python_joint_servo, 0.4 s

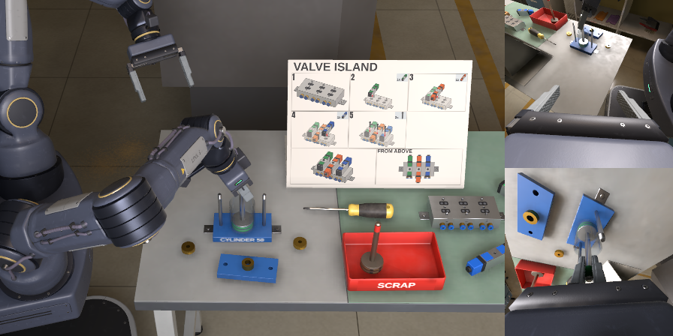R joints 28 43 61 106 -76 58 51, 518 -113 915, 40 10 -91, -24 97 0, 11. L joints 22 11 1 109 33 65 59, 410 210 979, 16 -74 -65, -98 -16 -6, 110. Torso joints 452. Base. Camera 245 -1216 2037, 19 71 -68, 97 -26 0
right.servo_j([0.487, 0.744, 1.065, 1.856, -1.331, 1.015, 0.888])
right.gripper.move(0.011)
left.servo_j([0.381, 0.194, 0.013, 1.906, 0.578, 1.134, 1.031])
left.gripper.move(0.110)
torso.move(0.452)
base.move(0.000, 0.000, 0.000)

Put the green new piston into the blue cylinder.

right.servo_j([0.485, 0.745, 1.063, 1.857, -1.333, 1.014, 0.890])
right.gripper.move(0.040)
